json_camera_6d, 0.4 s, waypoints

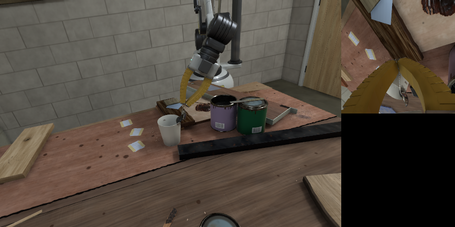R 49 -34 679, -41 86 31, 91 40 10, 0. Camera 380, -12 -87 -47
{"arm": {"position": [0.049, -0.034, 0.679], "rotation": [0.043, -0.324, 0.945, 0.911, 0.402, 0.097], "gripper": 0.000}}

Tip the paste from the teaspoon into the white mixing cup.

{"arm": {"position": [0.047, -0.035, 0.678], "rotation": [0.038, -0.329, 0.943, 0.903, 0.416, 0.108], "gripper": 0.000}}
